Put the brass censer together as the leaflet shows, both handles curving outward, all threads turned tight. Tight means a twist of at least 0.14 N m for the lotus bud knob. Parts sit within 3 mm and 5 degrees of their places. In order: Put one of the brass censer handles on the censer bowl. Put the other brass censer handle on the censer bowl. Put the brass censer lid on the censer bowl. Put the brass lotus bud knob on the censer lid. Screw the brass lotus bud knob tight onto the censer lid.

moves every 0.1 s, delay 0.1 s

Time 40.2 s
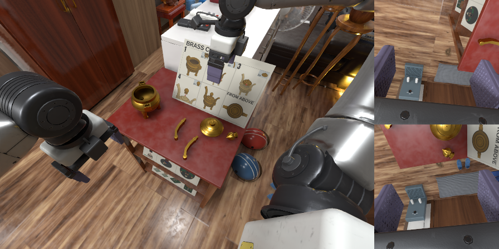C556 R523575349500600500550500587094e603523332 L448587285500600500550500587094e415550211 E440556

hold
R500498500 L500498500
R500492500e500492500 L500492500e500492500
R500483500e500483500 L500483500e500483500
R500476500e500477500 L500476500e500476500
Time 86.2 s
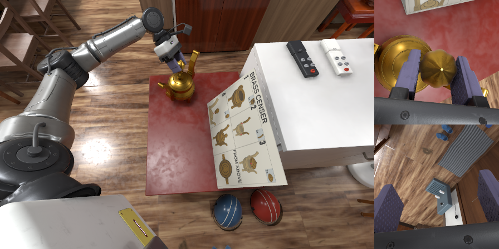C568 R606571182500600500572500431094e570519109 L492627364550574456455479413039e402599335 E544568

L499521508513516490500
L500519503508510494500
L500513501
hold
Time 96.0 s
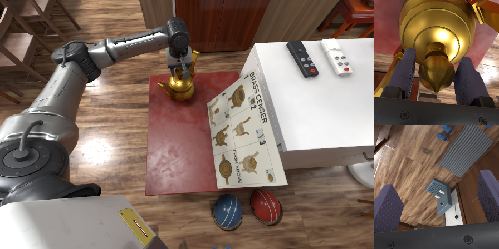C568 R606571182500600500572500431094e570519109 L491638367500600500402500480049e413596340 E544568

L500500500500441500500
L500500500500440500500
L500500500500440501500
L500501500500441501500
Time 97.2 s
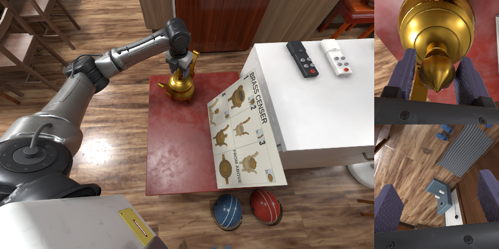C568 R606572182500600500572500431094e570519109 L491638367500600500592500461049e416606337 E544568

L500500500500441500500
L500500501500441500500e500501500
L500501500500440500500e499498501
L500500500500440500500
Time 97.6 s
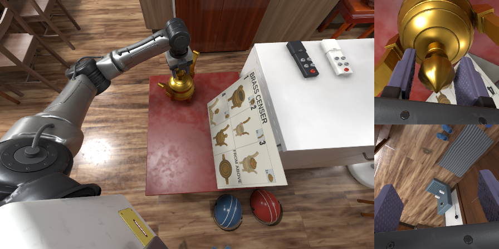C568 R606571182500600500572500431094e570519109 L491638367500600500590500543049e417608336 E544568

L500499500500441500500
L500500499500446500500
L500500499500455500500e503507497
L500500500500469500460
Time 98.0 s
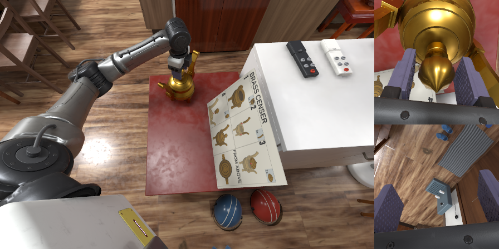C568 R606571182500600500572500431094e570519109 L491638367500600500532500595049e417610335 E544568

L500500501500485500460
L500500500500496500460
hold
L500500500500500500460
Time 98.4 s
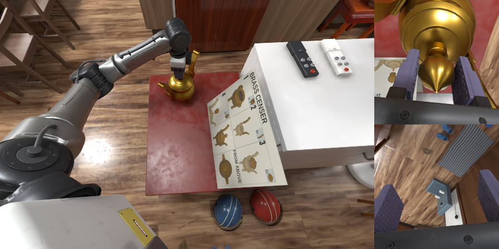C568 R606571182500600500572500431094e570519109 L491638367500600500512500599040e418611335 E544568

L500500500500500500490
L500500500500508500490
L500501500500522500490
L500501500500537500500
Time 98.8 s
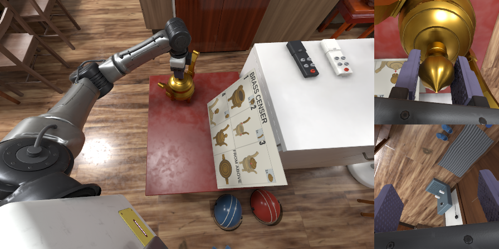C568 R606571182500600500572500431094e570519109 L491638367500600500519500598039e418611335 E544568

L500501500500550500500
L500501500500557500500
L500501500500559500500
L500501500500560500500
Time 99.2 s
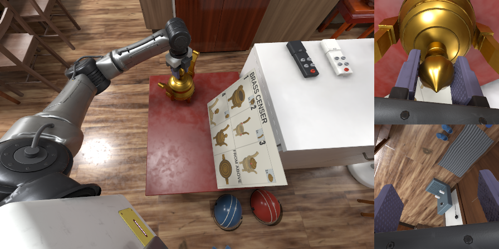C568 R606571182500600500572500431094e570519109 L491638367500600500579500561039e417608336 E544568

L500501500500560500500
L500501500500560500500
L500501500500560500500
L500501500500560500500e496489504
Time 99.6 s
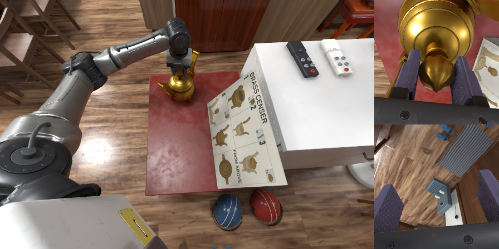C568 R606571182500600500572500431094e570519109 L491638367500600500598500481039e415604338 E544568

L500501500500560500500
L500501500500561499500
L500501500500561499500
L500501500500560500500
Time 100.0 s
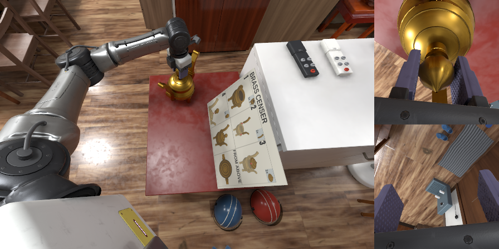C568 R606571182500600500572500431094e570519109 L491638367500600500549500413039e414600339 E544568

L500501500500560500500
L500501500500560500500
L499501500500560500500
L499501500500560500500
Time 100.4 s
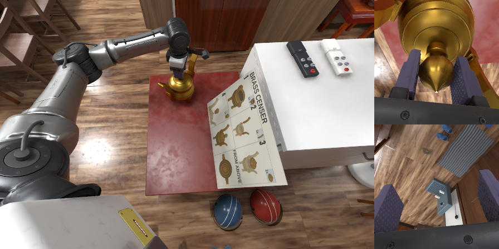C568 R606571182500600500572500431094e570519109 L491638367500600500467500406039e414597340 E544568

L499501501500560500500
L500501501500560500500
L500501501500560500500e499492502
L500501500500560500500
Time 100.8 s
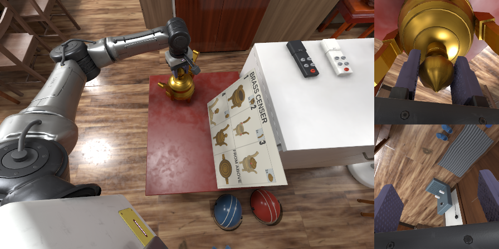C568 R606571182500600500572500431094e570519109 L491638367500600500407500463039e413595341 E544568

L500501500500560500500
L500501500500560500500
L500501500500560500500
L500501500500555500500
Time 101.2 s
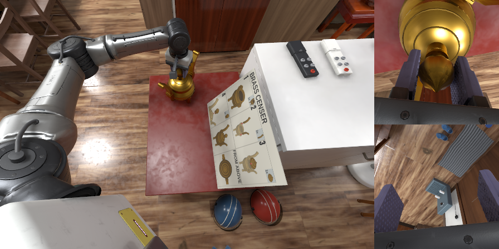C568 R606571182500600500572500431094e570519109 L491638367500600500411500546039e413593341 E544568

L500501500500546500500
L500501500500531500500
L500501500500515500500
hold
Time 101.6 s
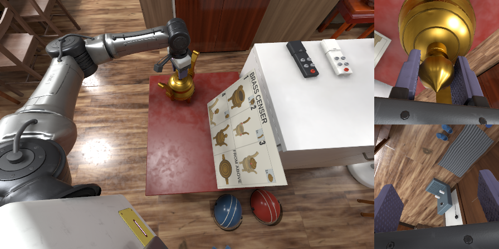C568 R606571182500600500572500431094e570519109 L491638367500600500450500586039e413591342 E544568

hold
L500501500500499500510
hold
hold
hold
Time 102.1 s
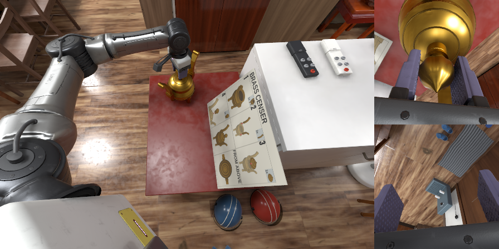C568 R606571182500600500572500431094e570519109 L491638367500600500451500587041e413591342 E544568

hold
hold
L500500500500498500500
L500500500500486500500
L500500500500471500500
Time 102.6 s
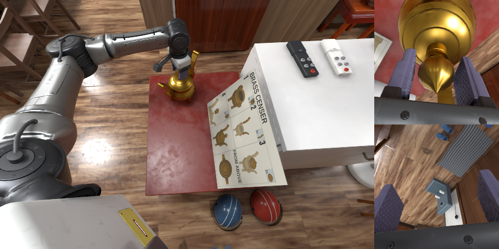C568 R606571182500600500572500431094e570519109 L491639367500600500450500586049e413592342 E544568

L500500500500456500500
L500500500500446500500
L500499500500441500500e500501500
L500499500500440500500
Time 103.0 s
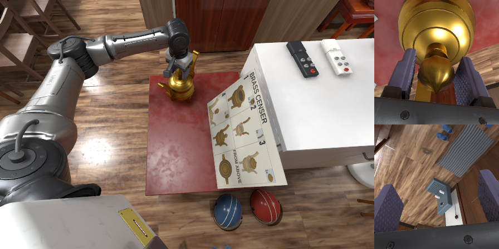C568 R606571182500600500572500431094e570519109 L490639367500600500411500546049e413593341 E544568

L500499501500440500500
L500500500500440500500
L500501500500440500500
L500500500500441500500
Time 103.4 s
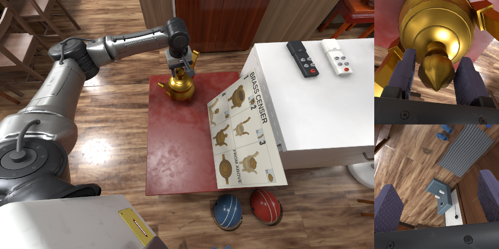C568 R606571182500600500572500431094e570519109 L490638367500600500407500463049e413594341 E544568

L500500500500440500500
L501500500500440500500
L501500500500440500500
L500501500499441500500e501504499
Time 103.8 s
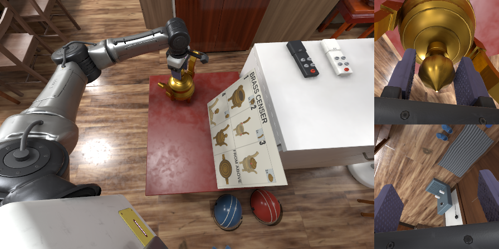C568 R606571182500600500572500431094e570519109 L491638367500600500467500406049e413597340 E544568

L499500500499440500500
L499500500500440500500
L500500499500440500500
L501501499500440500500
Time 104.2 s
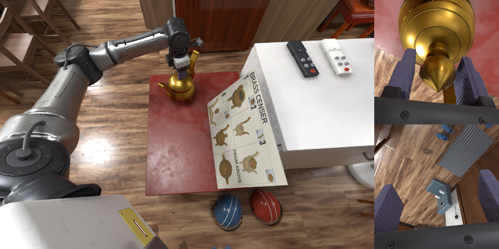C568 R606571182500600500572500431094e570519109 L490638367500600500549500413049e414599339 E544568

L501500500500440500500
L500500501500440500500
L499500501500440500500
L500500500499441500500
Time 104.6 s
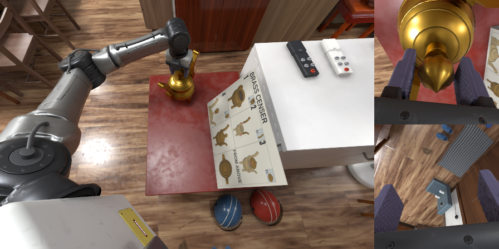C568 R606571182500600500572500431094e570519109 L491638367500600500598500480049e415603338 E544568

L500500499499441500500e503507497
L500500500500440500500
L500500500500440500500
L500501500500442500500
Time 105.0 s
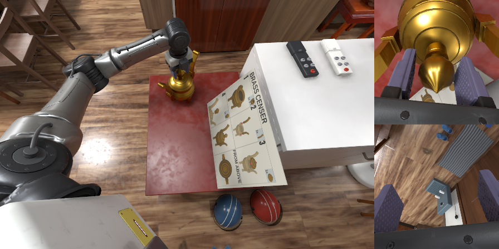C568 R606571182500600500572500431094e570519109 L490638367500600500580500560049e416606337 E544568

L500500500500449500500
L500500500500460501460
L500500500500477500460
L500500500500492500460
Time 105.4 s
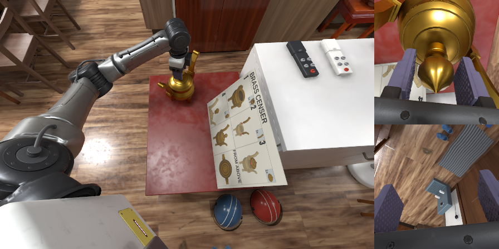C568 R606571182500600500572500431094e570519109 L491638367500600500520500598049e418611335 E544568

L500500500500499500460
L500500500500501500490
L500500500500501500490
L500500500500503500490
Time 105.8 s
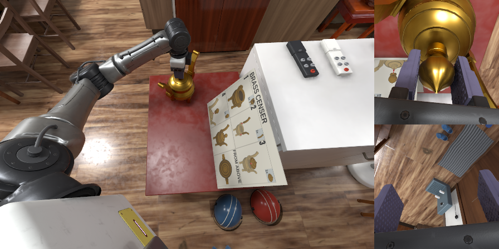C568 R606571182500600500572500431094e570519109 L491639367500600500513500599039e418611334 E544568

L500500500500514500500
L500500500500529500500e496491504
L500501500500544500500
L500501500500554500500
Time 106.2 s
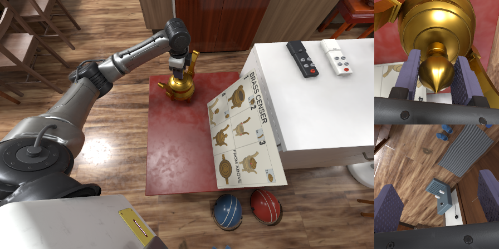C568 R606571182500600500572500431094e570519109 L491639367500600500533500595039e417610335 E544568

L500501500501559500500
L500501500501560500500
L500501500500560500500
L500501500500560500500
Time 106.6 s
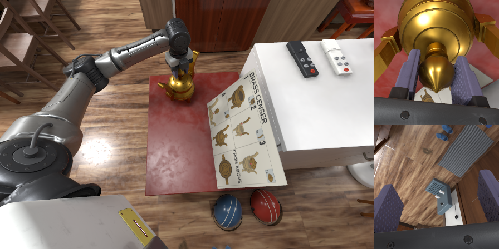C568 R606571182500600500572500431094e570519109 L491639367500600500591500542039e416606337 E544568

L500501500500560499500
L500501500500560499500
L500501499500560499500
L500501500500560499500e496490503
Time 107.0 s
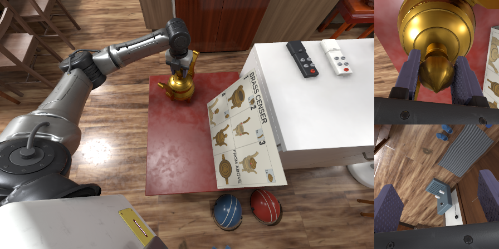C568 R606571182500600500572500431094e570519109 L491639367500600500591500459039e415602338 E544568

L500501500500560499500
L500501500500560499500
L500501500500560499500
L499501500500560500500
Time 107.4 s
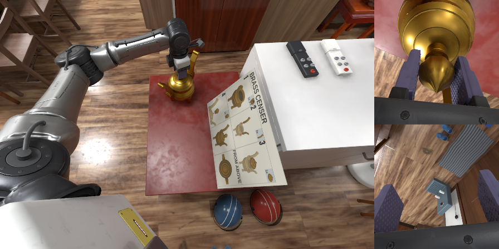C568 R606571182500600500572500431094e570519109 L491639367500600500529500404039e414599340 E544568

L499501500500560500500
L499501500500560500500
L499501500500560500500
L499501500500560500500
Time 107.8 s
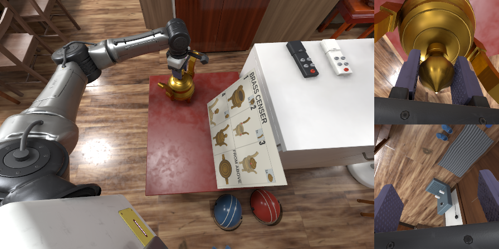C568 R606571182500600500572500431094e570519109 L491639367500600500447500415039e413596340 E544568

L499501500500559500500
L500501500500560500500
L500501500500560500500
L500501500500560500500e498492502
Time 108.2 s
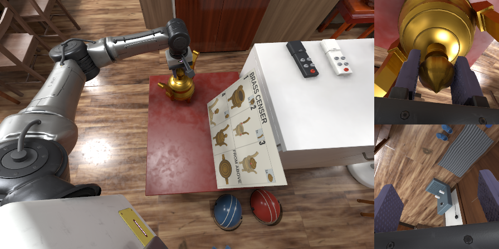C568 R606571182500600500572500431094e570519109 L491639367500600500401500485039e413594341 E544568

L500501500500560500500
L500501500500558500500
L500501500500551500500
L500501500500540500500
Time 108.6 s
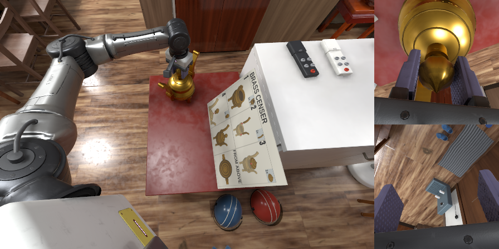C568 R606571182500600500572500431094e570519109 L491639367500600500423500564039e413592342 E544568

L500501500500523500500
hold
hold
hold
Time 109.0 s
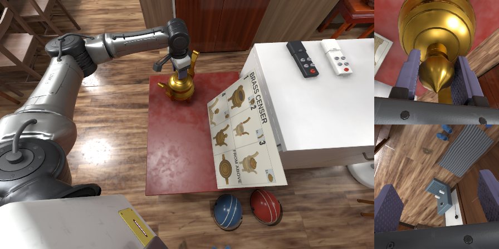C568 R606571182500600500572500431094e570519109 L491639367500600500452500588039e413591342 E544568

L500501500500500500510
hold
hold
hold
hold
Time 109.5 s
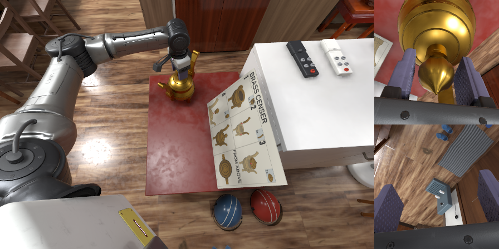C568 R606571182500600500572500431094e570519109 L490639367500600500452500588049e413591342 E544568

hold
L500499500500492500500
L500499500500478500500
L500500500500463500500
L500500500500450500500
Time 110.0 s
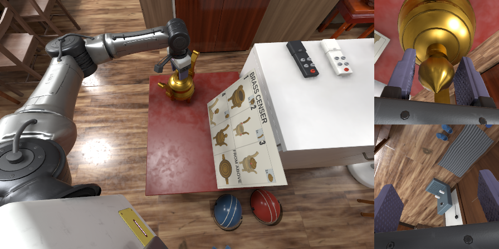C568 R606571182500600500572500431094e570519109 L490639367500600500441500580049e413591342 E544568

L500500500500443500500
L500500500500441500500
L500500500500440500500
L500500500500440500500e501502500
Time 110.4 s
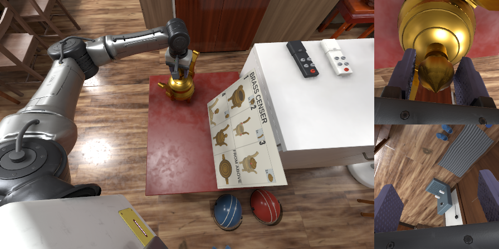C568 R606571182500600500572500431094e570519109 L490639367500600500401500517049e413593341 E544568

L500500500500440500500
L500500500500440500500
L500500500500440500500
L501500499499440500500
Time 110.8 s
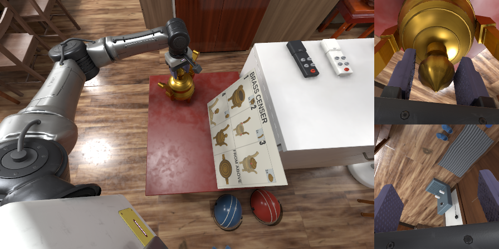C568 R606571182500600500572500431094e570519109 L490638367500600500423501437049e413595341 E544568

L501500500499440500500
L500500500500440500500
L499501500500440501500
L500500500500441500500
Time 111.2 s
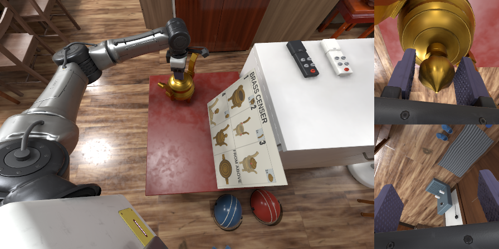C568 R606571182500600500572500431094e570519109 L491639367500600500497500400049e413598340 E544568

L500500500500440500500e501504498
L500500500500440500500
L500500500500440500500
L500501500499440500500
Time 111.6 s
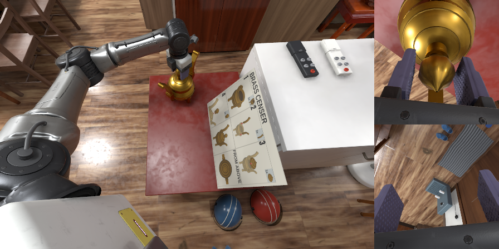C568 R606571182500600500572500431094e570519109 L491639367500600500573500432049e414600339 E544568

L500500500500440500500
L500500500500440500500
L501500500500440500500
L500500500500440500500e502508497
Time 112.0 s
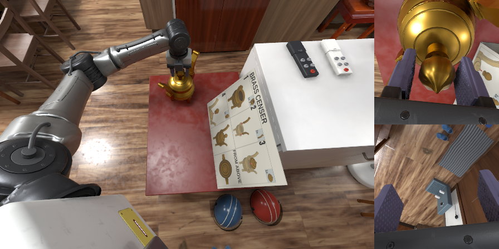C568 R606572182500600500572500431094e570519109 L491639367500600500599500511049e415604337 E544568

L500500500500440500500
L500500500500440500500
L500501500500445500500
L500500500500454500500
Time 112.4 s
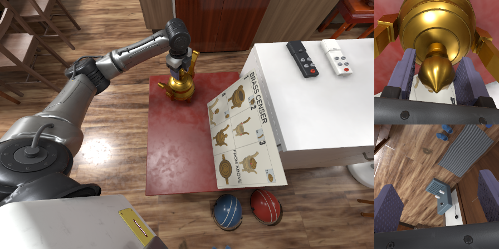C568 R606571182500600500572500431094e570519109 L491639367500600500557500582049e417608336 E544568

L500500500500469500460
L500500500500485500460
L500500500500496500460
L500500500500500500460
